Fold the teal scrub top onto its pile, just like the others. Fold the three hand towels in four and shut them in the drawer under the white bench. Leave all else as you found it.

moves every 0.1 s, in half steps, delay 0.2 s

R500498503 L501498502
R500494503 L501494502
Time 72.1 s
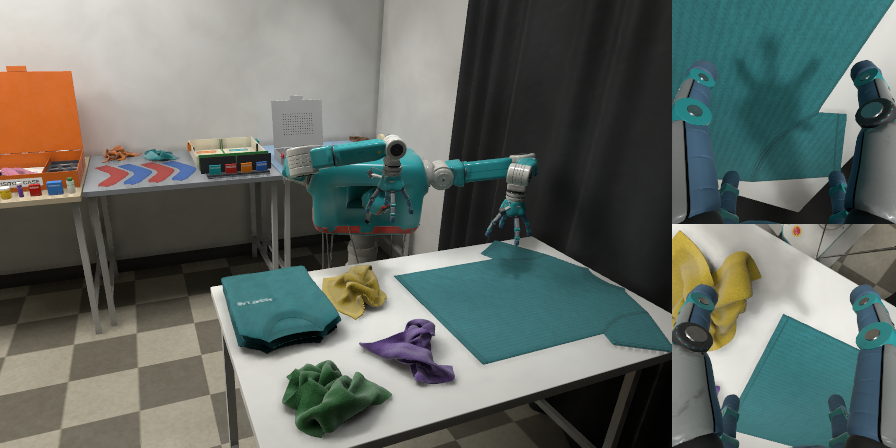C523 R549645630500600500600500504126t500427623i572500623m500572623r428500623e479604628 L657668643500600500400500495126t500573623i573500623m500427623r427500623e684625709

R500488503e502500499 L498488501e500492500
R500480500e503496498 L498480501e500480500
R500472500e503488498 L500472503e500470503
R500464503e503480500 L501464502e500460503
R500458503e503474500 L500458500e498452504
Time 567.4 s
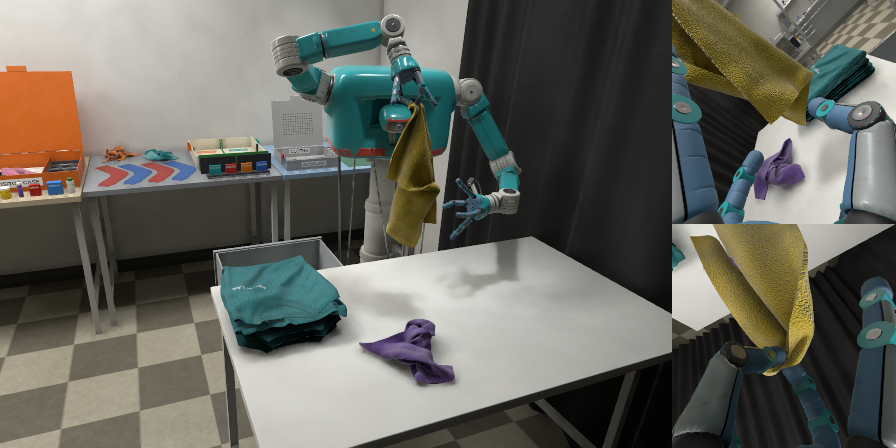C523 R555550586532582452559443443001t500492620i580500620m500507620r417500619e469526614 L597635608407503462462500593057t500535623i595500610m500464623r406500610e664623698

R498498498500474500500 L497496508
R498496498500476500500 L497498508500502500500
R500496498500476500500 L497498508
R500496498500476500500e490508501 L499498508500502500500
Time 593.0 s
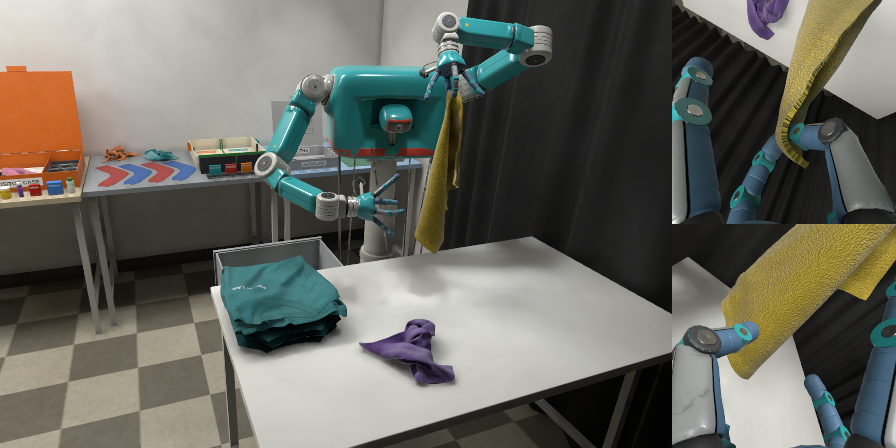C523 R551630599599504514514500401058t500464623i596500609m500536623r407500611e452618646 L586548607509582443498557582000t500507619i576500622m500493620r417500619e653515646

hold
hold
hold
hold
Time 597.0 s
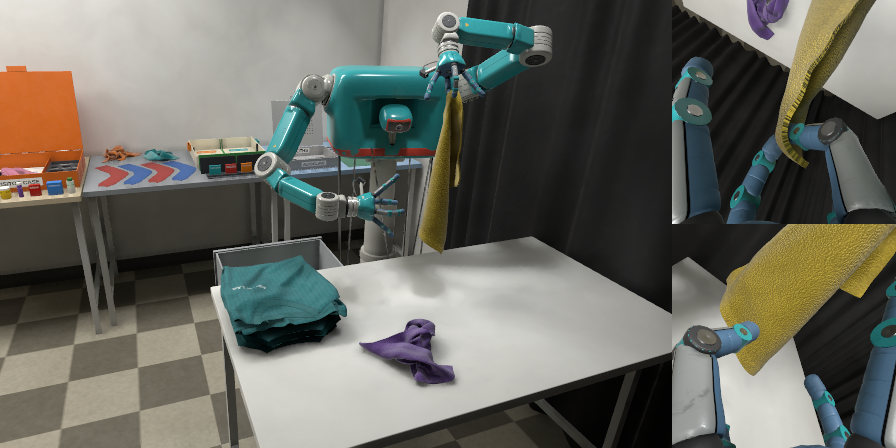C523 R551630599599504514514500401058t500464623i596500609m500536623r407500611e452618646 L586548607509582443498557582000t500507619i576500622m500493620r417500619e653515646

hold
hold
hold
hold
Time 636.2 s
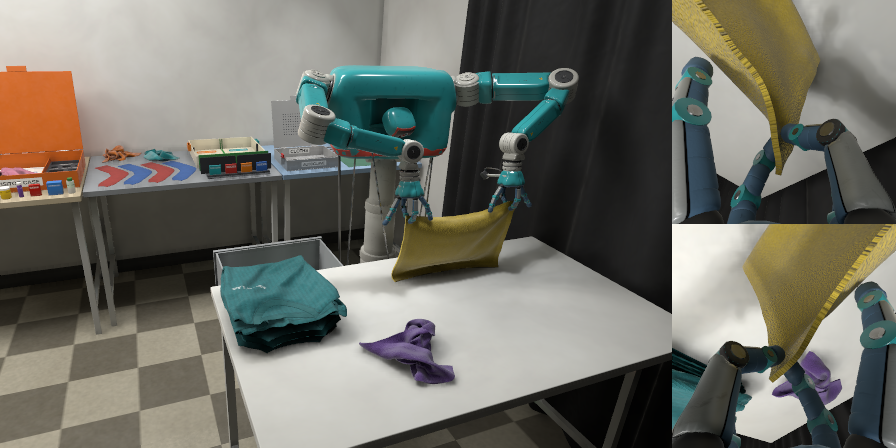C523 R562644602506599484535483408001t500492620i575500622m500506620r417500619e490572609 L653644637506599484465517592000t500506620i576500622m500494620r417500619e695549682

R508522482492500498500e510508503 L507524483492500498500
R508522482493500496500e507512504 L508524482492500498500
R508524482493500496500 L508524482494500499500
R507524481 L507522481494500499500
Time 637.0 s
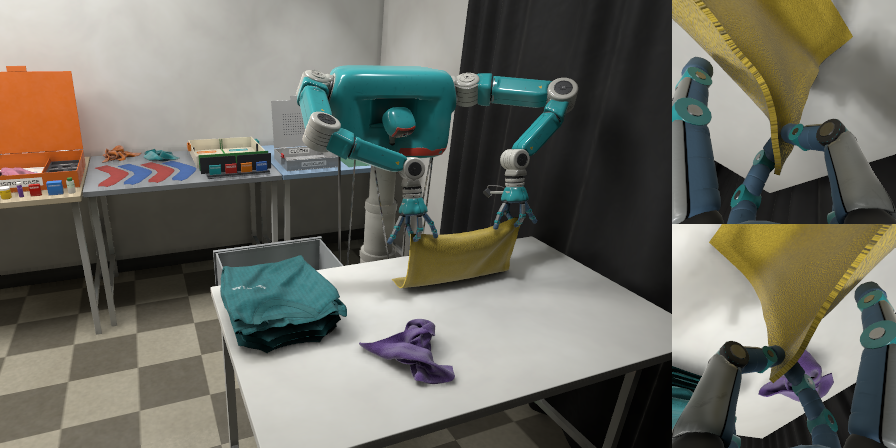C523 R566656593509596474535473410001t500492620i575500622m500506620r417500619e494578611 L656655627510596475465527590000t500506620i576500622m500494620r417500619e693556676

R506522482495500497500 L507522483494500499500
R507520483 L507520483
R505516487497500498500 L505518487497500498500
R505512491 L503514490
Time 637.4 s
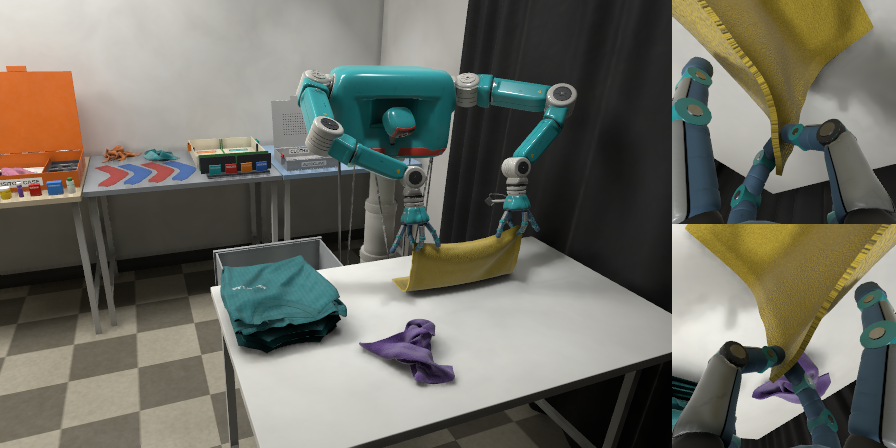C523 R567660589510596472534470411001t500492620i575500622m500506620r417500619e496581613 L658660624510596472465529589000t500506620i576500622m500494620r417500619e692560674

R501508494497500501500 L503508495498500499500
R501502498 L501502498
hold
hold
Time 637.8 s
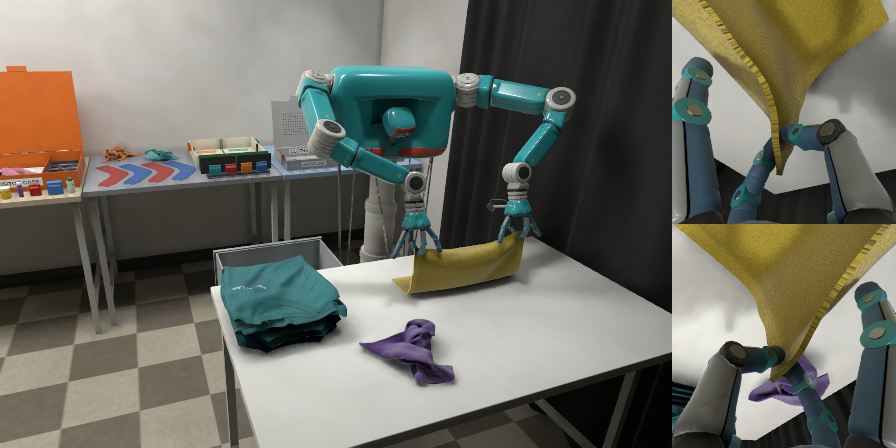C523 R568663587511595471534469411001t500492620i575500622m500506620r417500619e497583613 L658663622511595471466531589000t500506620i576500622m500494620r417500619e691562673

hold
hold
R500498500
hold
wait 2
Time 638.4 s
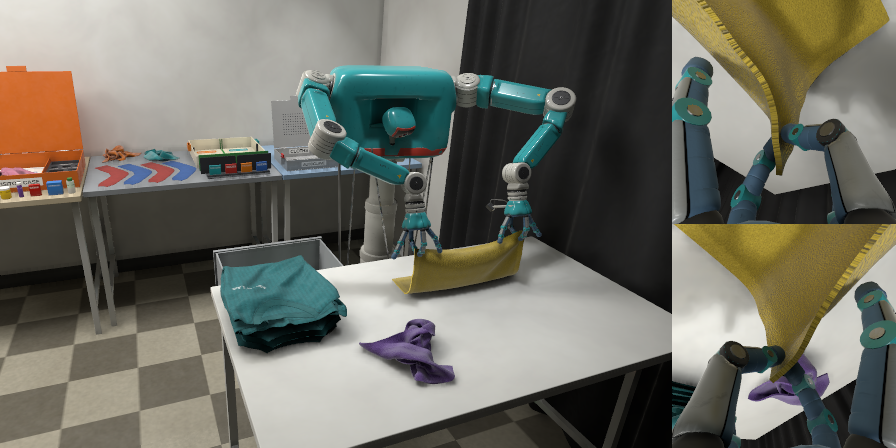C523 R568663587511595471534469411001t500492620i575500622m500506620r417500619e497583613 L658663622511595471466531589000t500506620i576500622m500494620r417500619e691562673

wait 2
R499500506498500499500 L500500504
R497504512 L498504508498500499500
R494508518498500499500 L495510513
R493512519497500498500 L495512516496502500500
R493518524495502497500 L495516520494502499500
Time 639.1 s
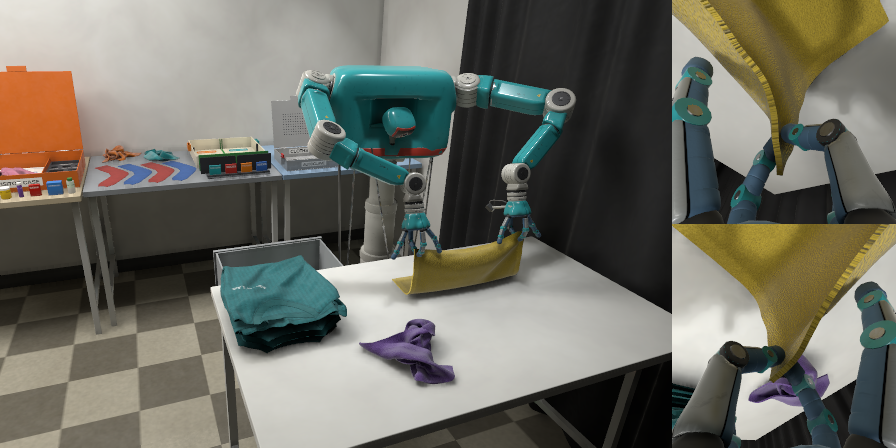C523 R567665590511595470534468412001t500492620i575500622m500506620r417500619e497584614 L658665624511595470466532588000t500506620i576500622m500494620r417500619e692564674

R492520525495502497500 L494518522495500497500
R491520527494500499500e495512504 L493522524495500497500
R491522527496500500500e495512504 L494522522494502499500
R493520528495500497500e494516506 L494522522494502499500
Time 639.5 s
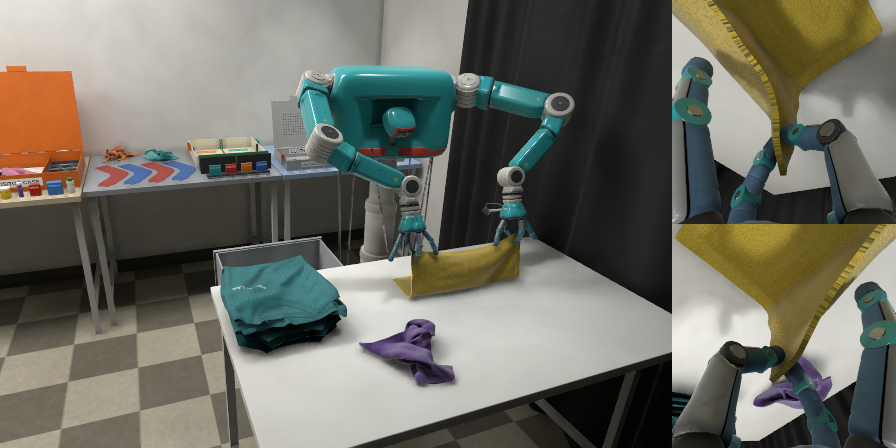C523 R566669595513593466533464413001t500492620i575500622m500506620r417500619e495587615 L657669628513593466467536587000t500506620i576500622m500494620r417500619e692568676

R491522527494502499500 L494522522494500499500
R492522525492502498500 L492522521492500498500
R492524525492500498500 L493524519493502496500e497526505
R492524525493500496500 L495524520493502496500e495526504
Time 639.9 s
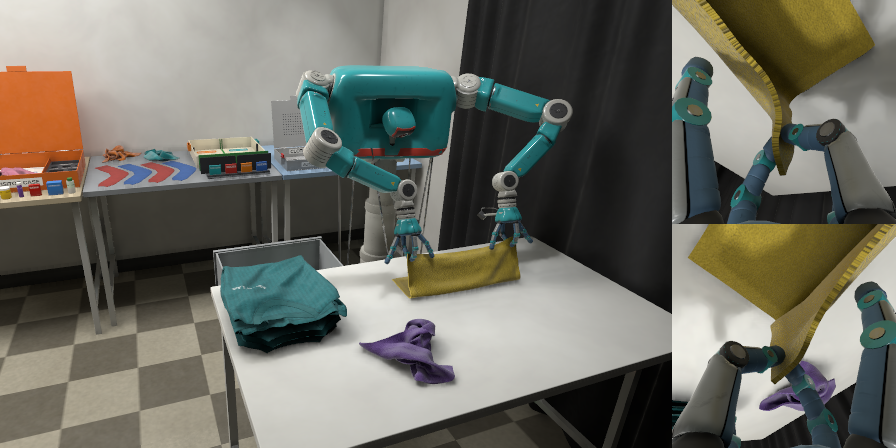C523 R564675600514591461531459414001t500492620i575500622m500506620r417500619e494591616 L655675632514591462468541586000t500506620i576500622m500494620r417500619e692574678

R492524525493502496500 L495524520492500498500
R492524525492502498500 L495524520492500498500
R494524526492500498500 L495524520492500498500
R495524525492500498500 L495524520492500498500
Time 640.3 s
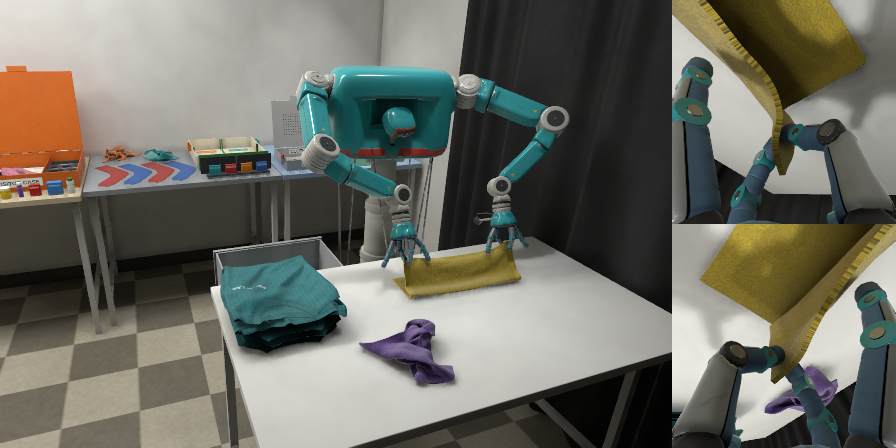C523 R563680604515589457530454416001t500492620i575500622m500506620r417500619e493597619 L654680635515589457470545584000t500506620i576500622m500494620r417500619e691580680

R493526524492500498500 L493524519492502498500
R491526523492500498500 L493524519492502498500
R492524521492502498500e502522517 L496526519490500497500
R495526520492502498500e503522518 L495528516490500497500
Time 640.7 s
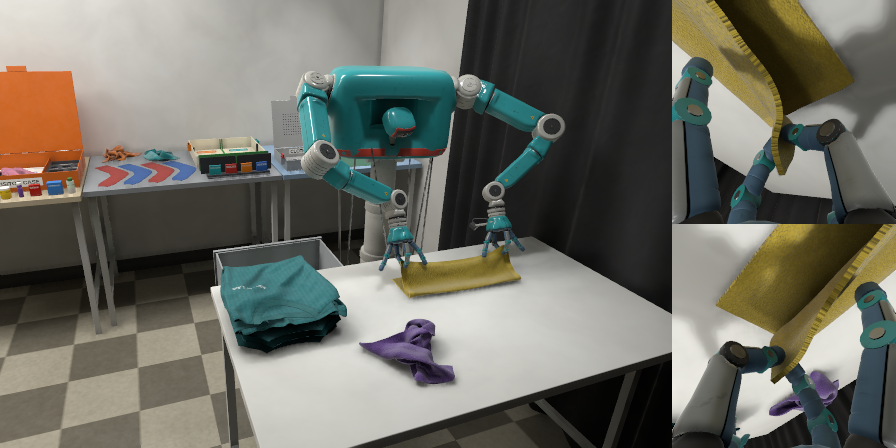C523 R561686609517586452529449419001t500492620i575500622m500506620r417500619e492602623 L653685639516586452471551581000t500506620i576500622m500494620r417500619e690586684

R497530517492500498500e504524521 L496530514492502498500
R496528511493500496500e503524518 L497528510495502497500
R498524508495500497500 L498524508497500498500
R499518506 L498518503497500498500
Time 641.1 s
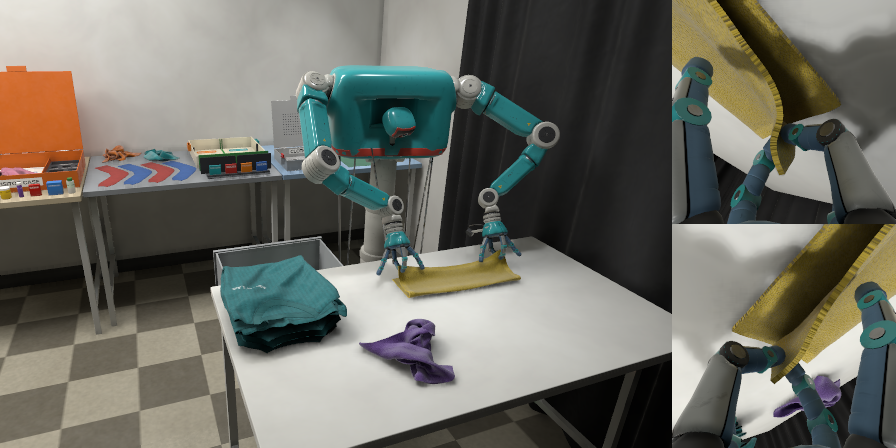C523 R560693612518583447527444422001t500492620i575500622m500506620r417500619e493607627 L653693642518583447473556578000t500506620i576500622m500494620r417500619e688593686

R500512504498500499500 L501512503
hold
hold
R498498499
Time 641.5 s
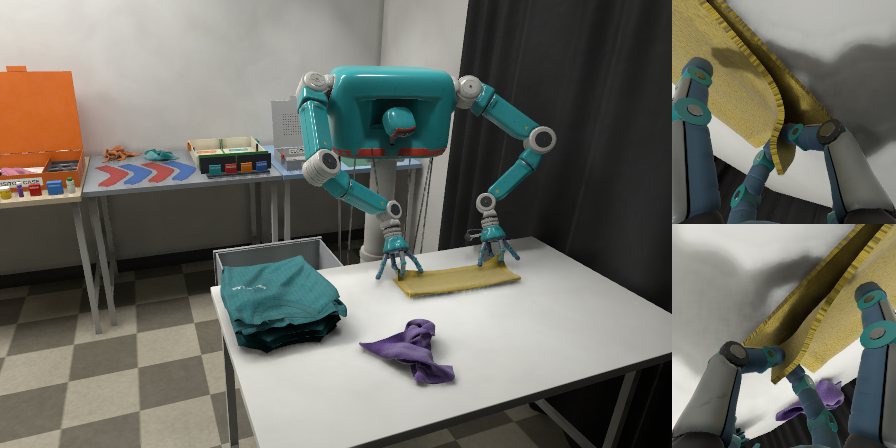C523 R560695613519582446527443423001t500492620i575500622m500506620r417500619e493610629 L652695642519582446474557578000t500506620i576500622m500494620r417500619e686596687

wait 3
R499496502t500515490i502500499m500478482r497500498 L499498502t500486490i502500499m500523482r497500498
R500496504t500506497i509500495m500490493r496500497 L498496503t500495497i510500495m500511493r496500497
R499496506t500491502i517500490m500509501r492500494 L499496506t500511502i515500491m500491501r491500494
R498494508t500490503m500511503r487500490 L499494506t500510503i513500491m500489503
Rt500481503i511500493m500520503 L499494506t500520503i508500494m500479503
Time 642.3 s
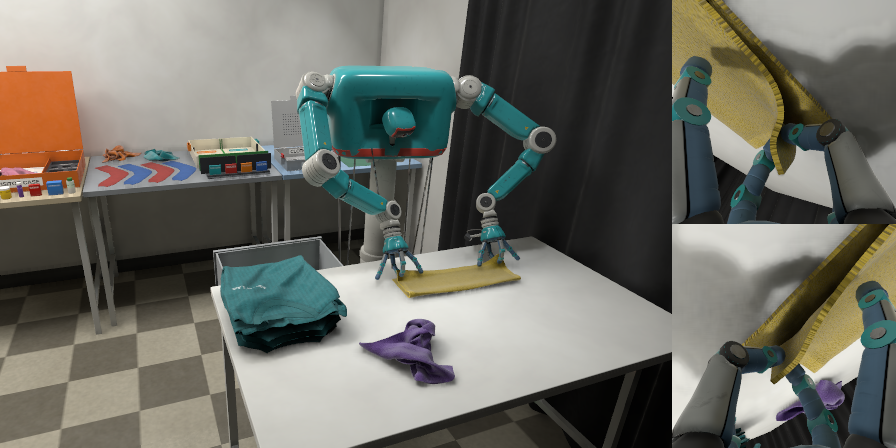C523 R560695613519582446526443423003t500491620i583500618m500507620r416500618e493610629 L652695643519582446474557578002t500508620i584500618m500493620r415500618e687596687

R499496506t500488502i508500494m500515503 L499496506t500513502i505500496m500484503
R499496506m500509501r497500497 L499496506t500508501m500490501
R499496506t500499500r498500498 L496496507i504500497m500497500r497500497e499498497
R498496508r499500499 L497496510r497500497e499500497
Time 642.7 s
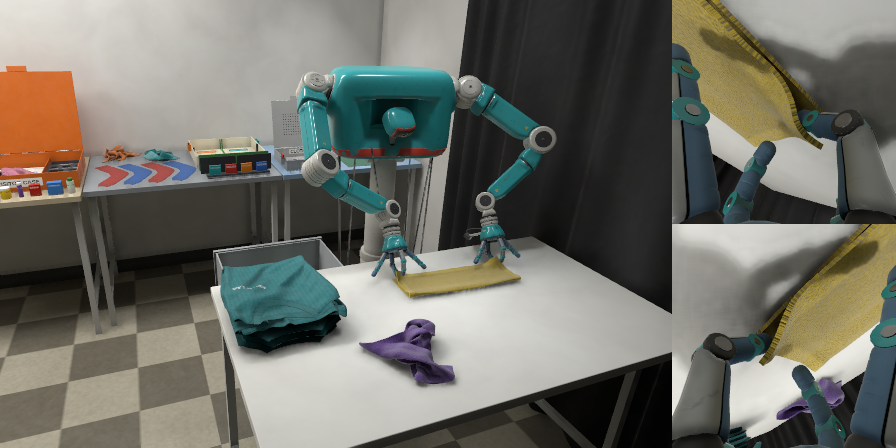C523 R560695614519582446526443423036t500475623i595500609m500524623r405500609e492610629 L652694644519582446474557578036t500525623i590500614m500475623r410500614e687596688

R496496511 L496496511i503500497e499502502
R493496519 L494496518i503500497r496500497e500502507
R493494524 L493494524i503500497e501504510
R490494529 L490494529i506500495r497500497e502504513
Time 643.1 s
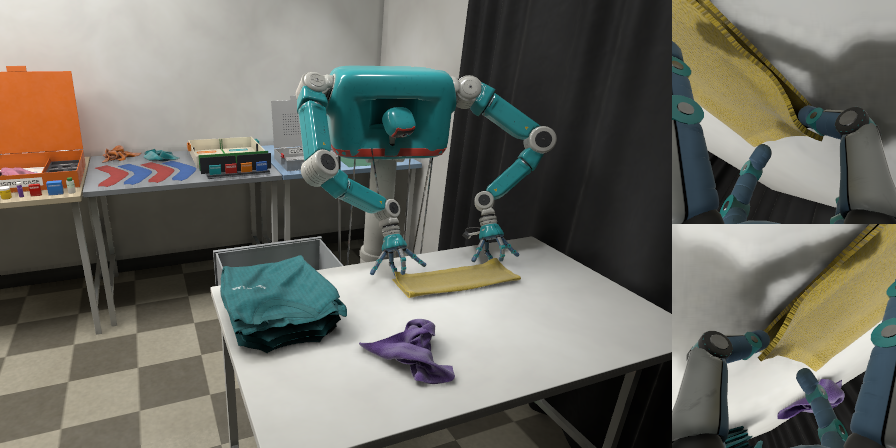C523 R559694617519582446526443423037t500475623i596500609m500525623r404500608e491610629 L651694646519582446474557578037t500525623i591500613m500475623r410500614e687596688

R489492531 L490492529r497500497e503504515
R489488531 L490486529r496500496e504500514
R488484528 L492484530i502500498e505498515
R491478527 L491478527e506494513
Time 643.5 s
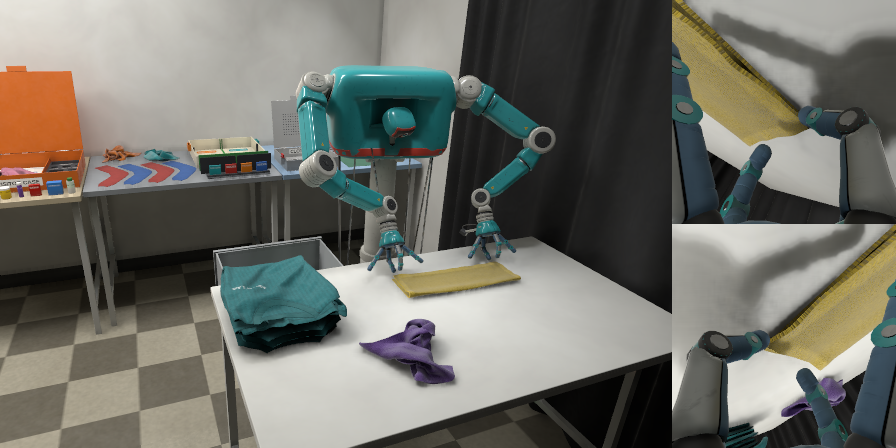C523 R557693622519582446526443423037t500475623i596500609m500525623r404500608e490611630 L649693651519582446474557578037t500525623i595500609m500475623r407500611e688596691

R493476524t500496500m500505500 L491474523t500504500m500496500e508490510
R494470518505500503500t500488500m500512500 L494470518505498503500t500511500m500488500e511482502
R497466510511498504500t500489500 L498468511511498504500
R498464503515498506500 L500466504515498506500
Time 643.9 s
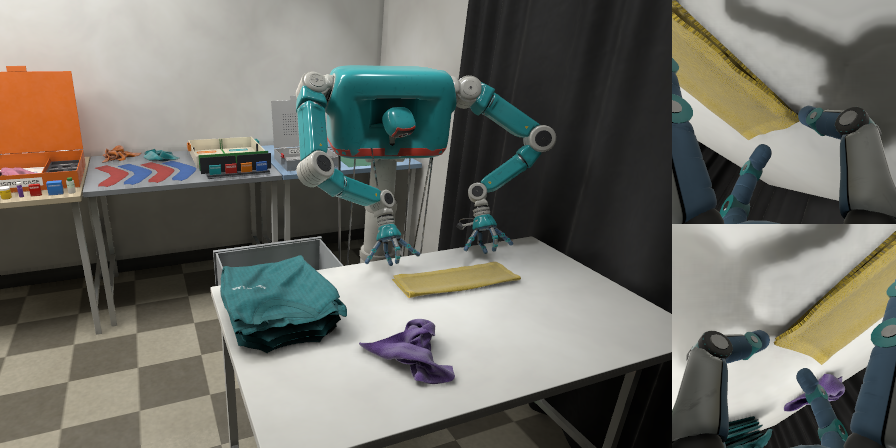C523 R555688628518583447527444422045t500471623i596500609m500529623r404500608e488610629 L647688657518583447473556578044t500529624i596500608m500472623r404500608e690594693

R498464503517498507500e498468476 L498464503518498506500
R498464503518498506500 L498462503518498506500
R499464502518498506500 L499464502518498506500
R499468502515498506500 L500468500515498506500
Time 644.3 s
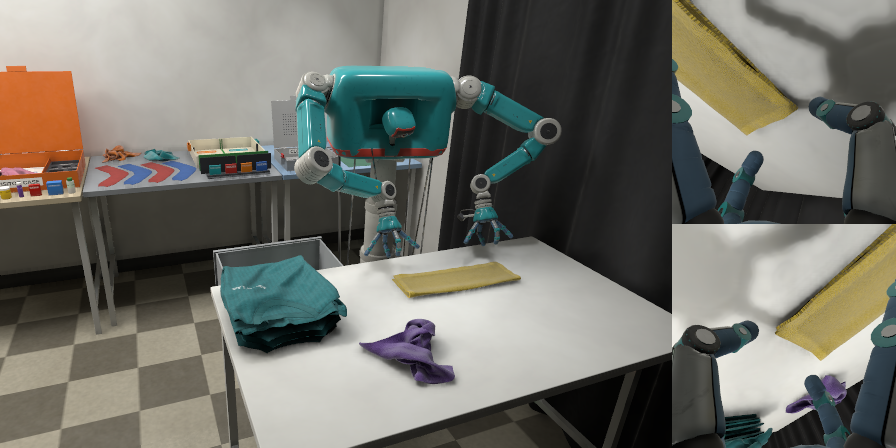C523 R555681629516589457531455416060t500463623i596500609m500537623r404500608e487604624 L647681658515589458469545584059t500536623i596500608m500463623r404500608e693586691

R500472500513498505500 L500472500511498504500
R500478500510498503500 L500478500508498502500
R500484500506498501500 L500484500506498501500
R501490503 L499490502
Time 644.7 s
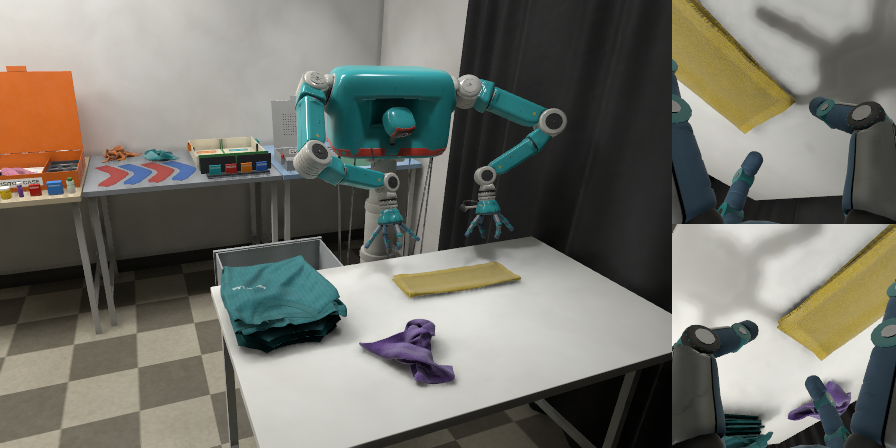C523 R555675629513593467533464413060t500463623i596500609m500537623r404500608e486599620 L647675658513593466467536587060t500536623i596500608m500463623r404500608e694579689

hold
hold
hold
R495492497501498503500 L502494497502504501500t500499500m500501500
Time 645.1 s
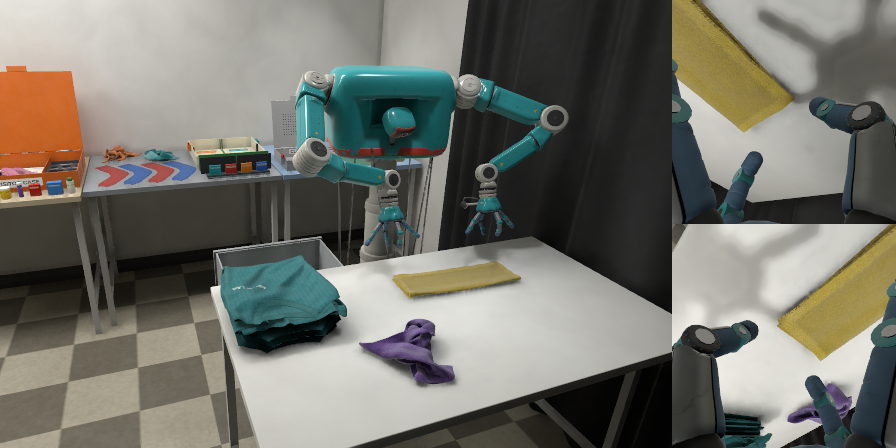C523 R555674629513594468534466412060t500463623i596500609m500537623r404500608e486599620 L647674658512594468466534588060t500536623i596500608m500463623r404500608e695578689

R487486495502494504500 L502488492503510499500
R478478490502488504500 L506482485504518498500
R472474484503484506500 L507478481505522499500
R466468483505480507500e474450473 L507474476508526498500
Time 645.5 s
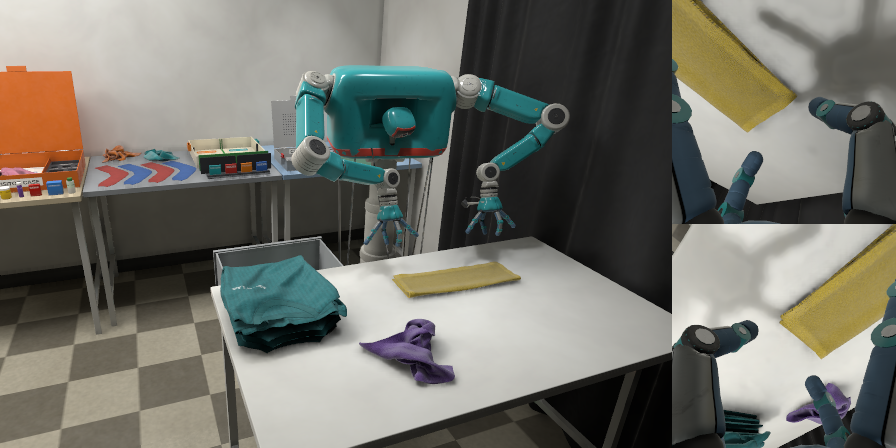C523 R552672628512595470539467414060t500463623i596500609m500537623r404500608e484596618 L648672657511594469473533590058t500536623i596500608m500464623r404500608e695575688

R463464480507478509500 L508472475508530498500e501456478
R461462479508476510500 L508470475508532498500
R461462479508476510500 L508472475508532498500
R463464480507476509500 L509474477509532496500
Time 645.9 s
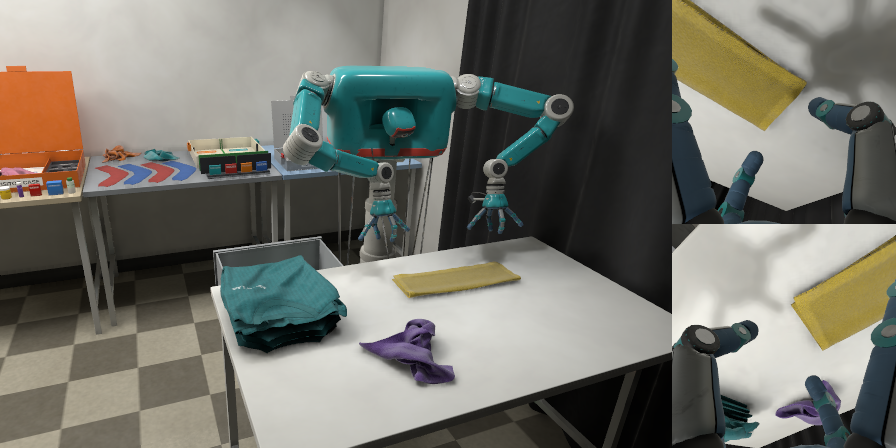C523 R545665624511597476554474420060t500463623i596500609m500537623r404500608e477584613 L649667651506596473493528596058t500535623i596500608m500464623r404500608e696566684

R465464480506476510500 L509476477509532496500
R465464480506476510500 L508478479508532498500
R465464480507478509500 L507482481508532498500
R465466480507478509500 L506484482506532497500
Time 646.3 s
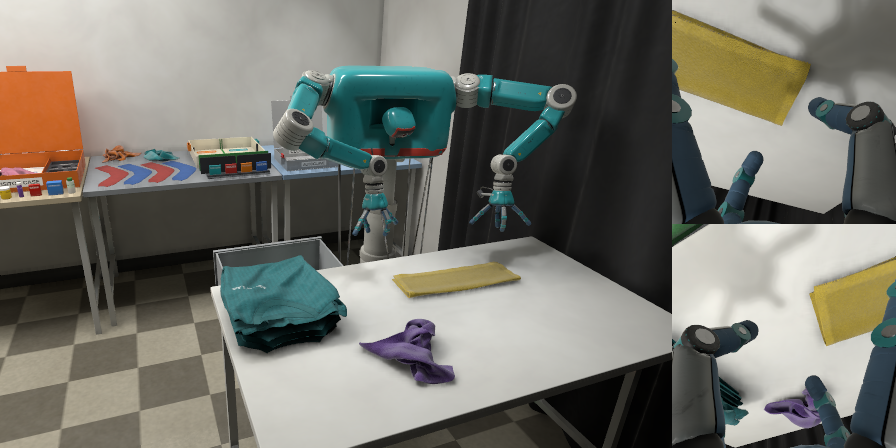C523 R536657619507598483571483431060t500463623i596500609m500537623r404500608e471573610 L651662645501598479519520596058t500535623i596500608m500464623r404500608e695559681

R464466482505478507500 L503484483506532497500
R466468483504478505500 L504486486505532499500e490472478
R469468482504478505500 L504488486504532500500e492472482
R467468481504478505500 L504488486503532499500
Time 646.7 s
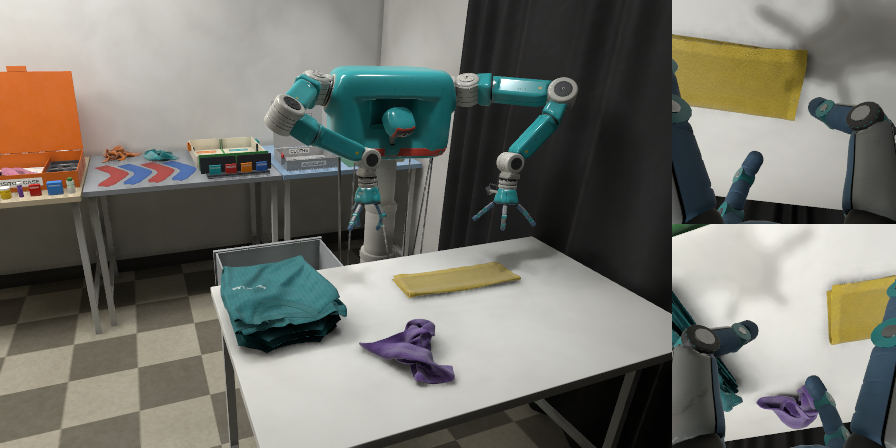C523 R530651615505599488580488442060t500463623i596500609m500537623r404500608e465563610 L652659642499599483539516591058t500535623i596500608m500464623r404500608e693553677

R468468484505478503500 L504490486503534499500
R468468484503478502500 L503490488503534499500
R469468482502478504500 L503490488504532498500e494484487
R471468483504478505500 L503490488504532500500e495494493
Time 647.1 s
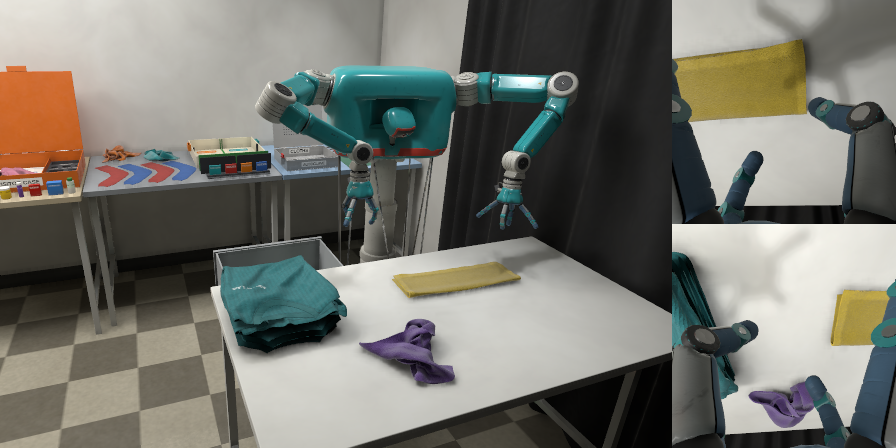C523 R522644611505600492590492457060t500463623i596500609m500537623r404500608e458555611 L652657639495599487563513577058t500535623i596500608m500464623r404500608e692549674

R471470483504478505500 L504490489504534500500e495492493
R471470483503478502500 L503492490503534499500e495496493
R471470483503478502500 L501492491503532499500e499498497
R471470483504478505500 L501492491503532499500e499500497
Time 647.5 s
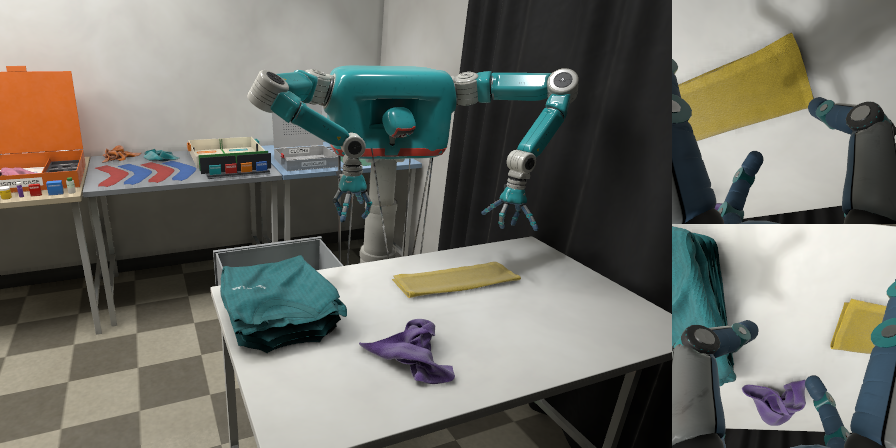C523 R516638607503600495596496471060t500463623i596500609m500537623r404500608e453548614 L653656637493599491578511562058t500535623i596500608m500464623r404500608e691547672

R472472484504478505500 L501494494503532499500e494494490
R476476486502480504500 L501496494503530499500
R478478487503484502500 L500496496503526499500
R483482490502488501500 L499496497503520499500
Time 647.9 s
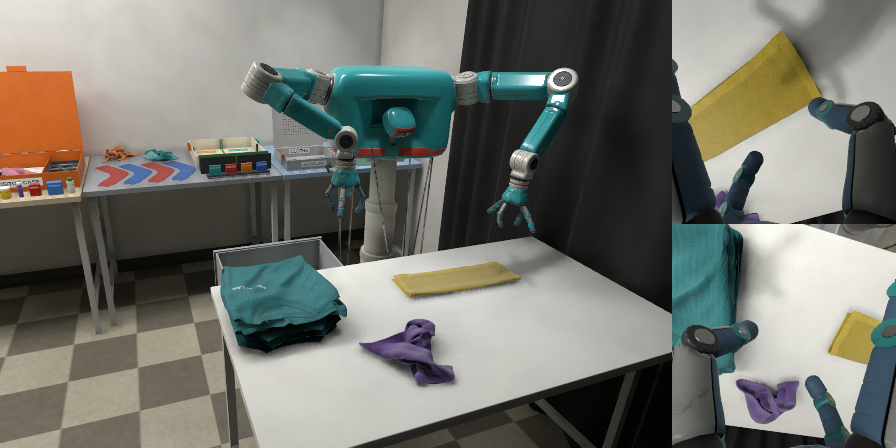C523 R511633604501600498599499486060t500463623i596500609m500537623r404500608e449543616 L653655635492600495590510543058t500535623i596500608m500464623r404500608e690546670

R490488494502492501500 L500498500501514498500e502506501
R496492500 L500498500500508500500
R499496502499498502500
R499498502
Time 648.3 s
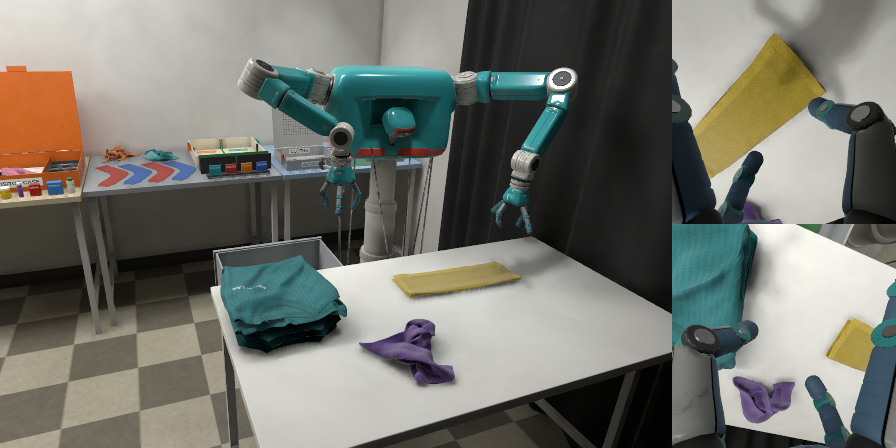C523 R508630602500600500600500492060t500463623i596500609m500537623r404500608e447541617 L653655634492600497594509532058t500535623i596500608m500464623r404500608e689547670

hold
L499498502
R499504502e495516501 L499504502e506518510
R501518503e489544503 L499518502e512542519
R501532503e484568504 L500532504e514560524
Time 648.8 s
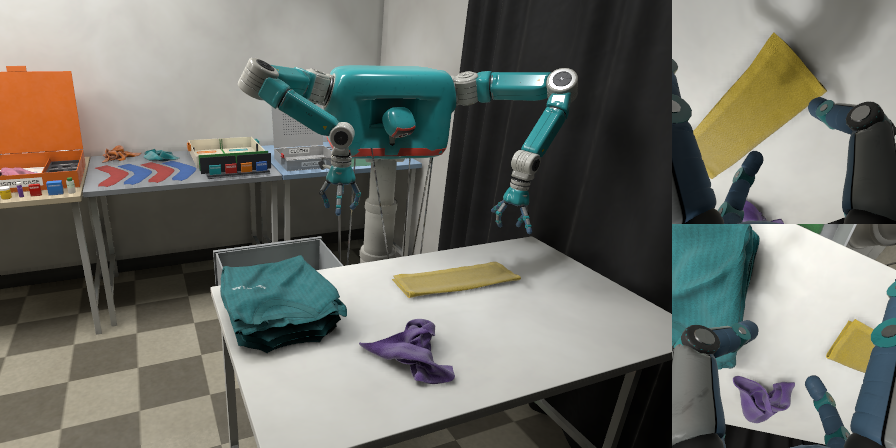C523 R508631602500600499600500493060t500463623i596500609m500537623r404500608e447542617 L653655634491600497594509532058t500535623i596500608m500464623r404500608e690548671

R502542501e484580504 L501542503e513570521
R499552502e486584504 L501552503e510576518
R499550502e492574502 L500550500e508570514
R502544501e494564503 L500544500e506560510
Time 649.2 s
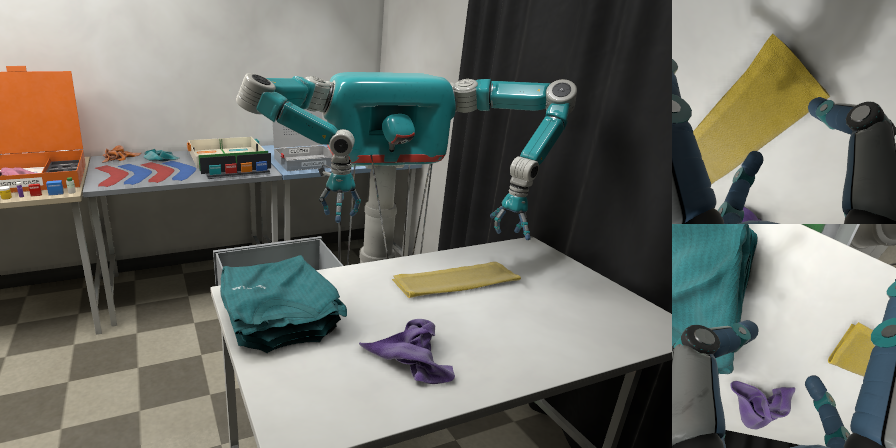C523 R508639602500600500600500493060t500463623i596500609m500537623r404500608e444559618 L653664634491600497594509532058t500535623i596500608m500464623r404500608e693562675

R502538501e494560503 L500538500e506554510
R499540502e494562503 L501540503e505558512
R499544502e494566503 L499544502e505562512
R501544503e494566503 L499544502e505562512
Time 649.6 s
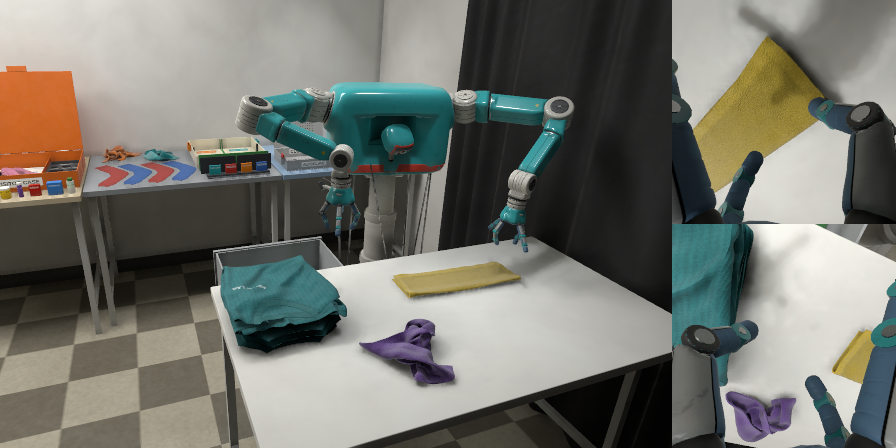C523 R508650602500600500600500493060t500463623i596500609m500537623r404500608e442572619 L653675634492600497594509532058t500535623i596500608m500464623r404500608e694575677

R502540501e494562503 L499540502e505558512
R500536500e494560503 L501536503e505556512
R499534502e493560505 L499532502e505556515
R499522502e493554505 L499522502e506550517
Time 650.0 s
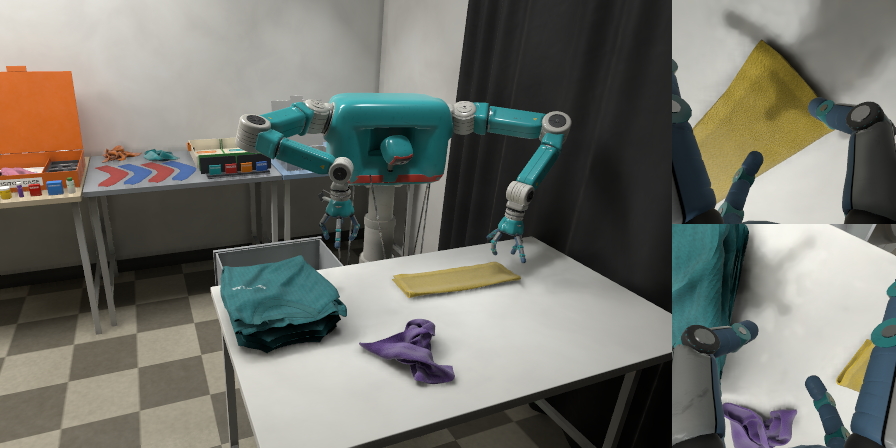C523 R508659602500600499600500493060t500463623i596500609m500537623r404500608e441586619 L653683634492600497594509532058t500535623i596500608m500464623r404500608e695587680

Re495534504 L500508500e505532515
R501500503
hold
hold
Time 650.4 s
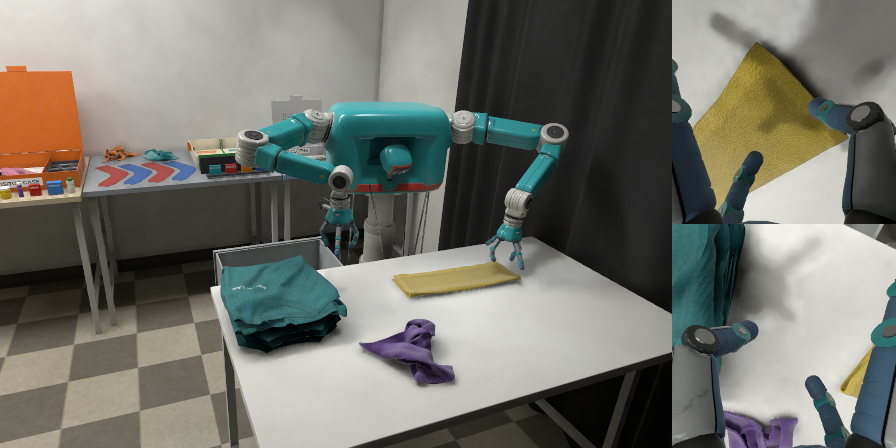C523 R508663602500600499600500493060t500463623i596500609m500537623r404500608e440594620 L653687634492600497594509532058t500535623i596500608m500464623r404500608e696594683

hold
R499498502 L503508499
L504516498
L502520497
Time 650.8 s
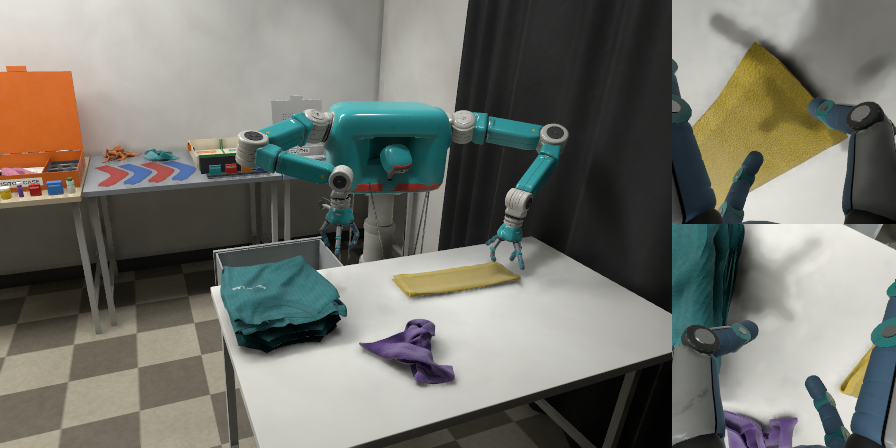C523 R508663602500600499600500493060t500463623i596500609m500537623r404500608e440594620 L653688634492600497594509532058t500535623i596500608m500464623r404500608e696595683

L502520497
L501520498
L501520498
L501520498
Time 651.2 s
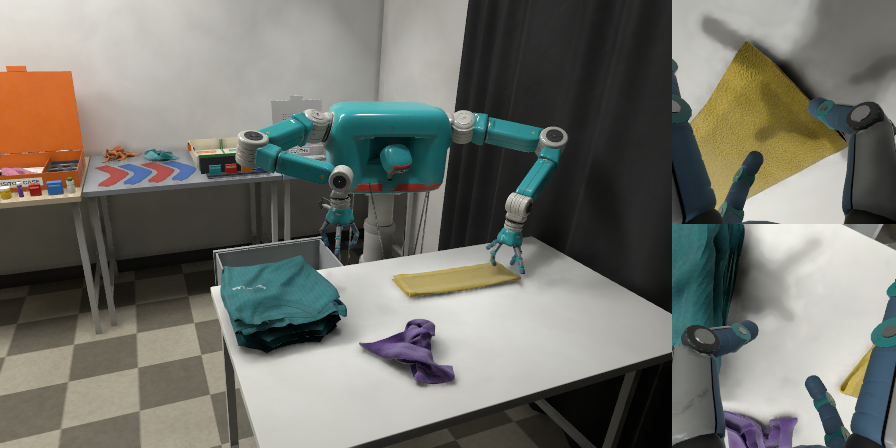C523 R508663602500600499600500493060t500463623i596500609m500537623r404500608e440594620 L654692633492600497594509532058t500535623i596500608m500464623r404500608e695598681

L500520500
L500520500
L499518502
L499512502
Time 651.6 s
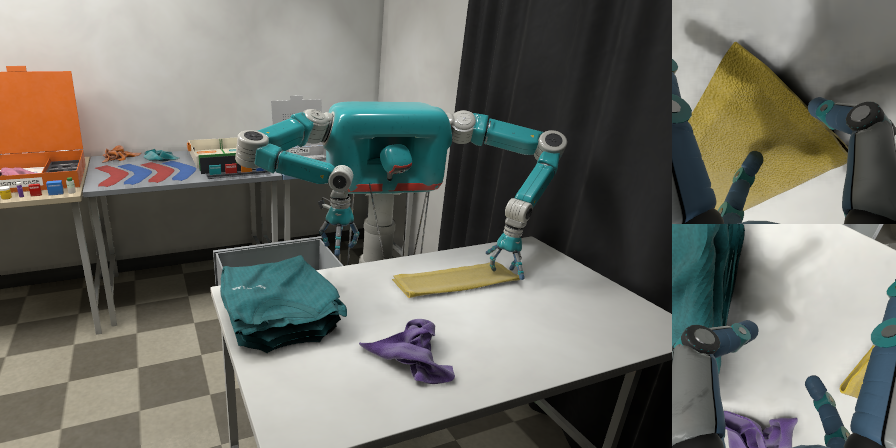C523 R508663602500600499600500493060t500463623i596500609m500537623r404500608e440594620 L654697633492600497594509532058t500535623i596500608m500464623r404500608e694601680

R500498500501500498500 Lt500498500m500503500
Lt500493498i499500501m500509498r501500501
Lt500486496i495500504m500519494r503500503
Lt500481494m500526491r505500504
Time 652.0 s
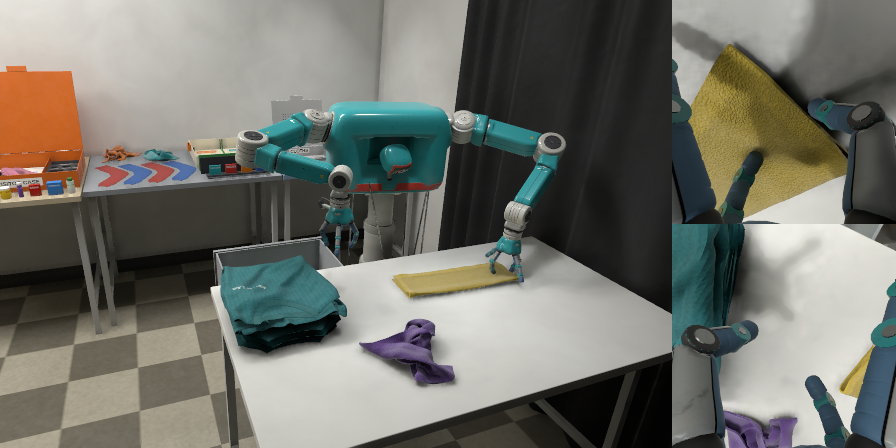C523 R508663602500600500600500493060t500463623i596500609m500537623r404500608e440594620 L654699633492600497594508532055t500534623i596500608m500465623r404500608e694602680

Lt500488496i495500504m500518494r505500504
Lt500495500i495500504m500507500r505500504
Lt500501502i495500504m500498503r505500504
Lt500502503i497500502m500496504r503500502
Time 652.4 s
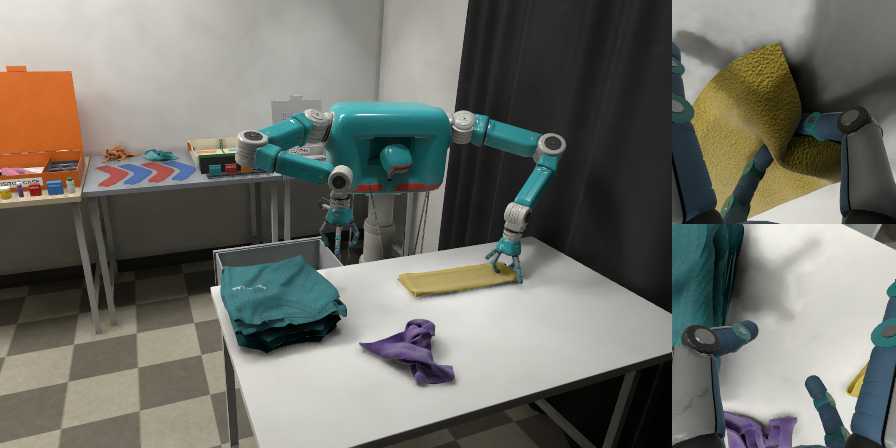C523 R508663602500600500600500493060t500463623i596500609m500537623r404500608e440594620 L654700633492600497594509532018t500518618i591500613m500486617r409500612e694602680

Lt500506503i502500498m500491504r499500499
Lt500510503i507500495m500486505r494500495
Lt500510502i508500494m500485504r493500495
L501500503t500510502i506500495m500486504
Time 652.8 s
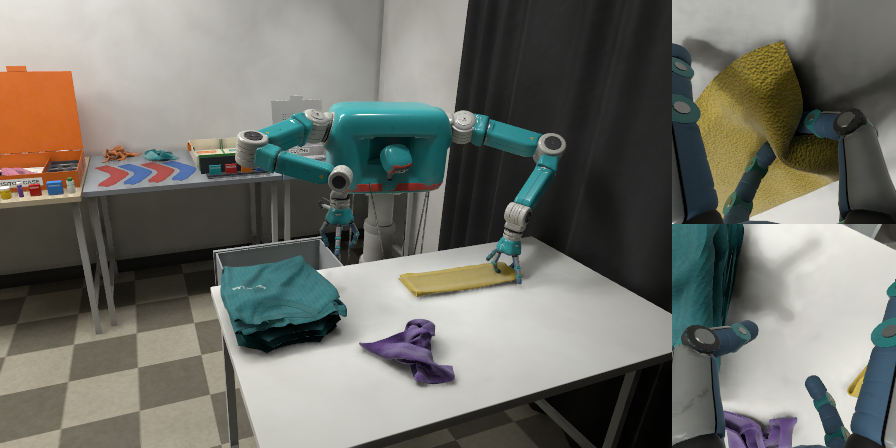C523 R508663602500600500600500493060t500463623i596500609m500537623r404500608e440594620 L654699633492600497594509532027t500522621i590500613m500481620r410500613e694602680

Lt500509502m500488503r497500497
R501498503 Lt500508502m500489503
Lt500508502m500491502
Lt500499500m500503499
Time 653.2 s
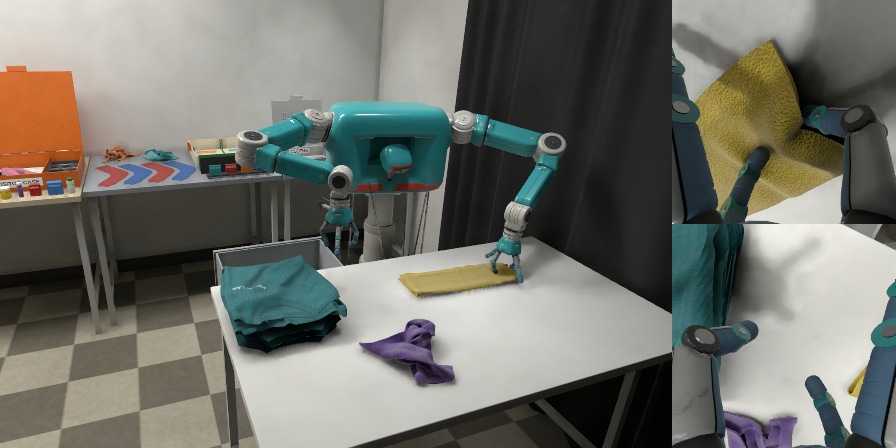C523 R508663602500600500600500493060t500463623i596500609m500537623r404500608e440594620 L654699633492600497594509532044t500528622i594500610m500471623r405500609e694602680

Lt500490497i501500499m500517494r499500499
Lt500481493i499500501m500529488r501500501
Lt500478490i496500503m500532484r503500503
Lt500486494i495500504m500519491r505500504
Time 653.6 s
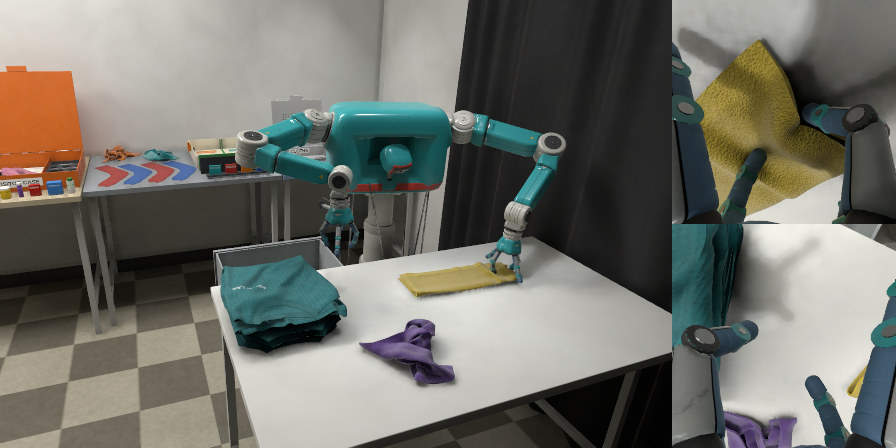C523 R508663602500600500600500493060t500463623i596500609m500537623r404500608e440594620 L654699633491600497594509532027t500521620i592500612m500481619r408500612e694602680

Lt500497500i495500504m500504500r505500504
Lt500500502i497500502m500500502r503500502
Lt500505503i502500498m500494505r497500498
Lt500509503i507500494m500486507
